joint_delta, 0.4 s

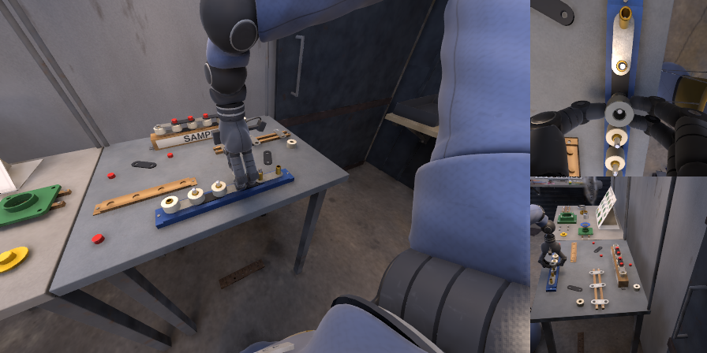R joints 141 37 -115 135 -67 34 5, 510 -141 57, -1 0 -100, -100 -1 1, 30, tips 0 -28 158, 15 25 160, -15 24 160. Torso joints 408. Base. Camera 131 -41 384, 69 -33 -64, -43 -90 0

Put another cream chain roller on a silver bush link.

R482496486512515467511485t500506498i500493498m500494498 T501 B500500500
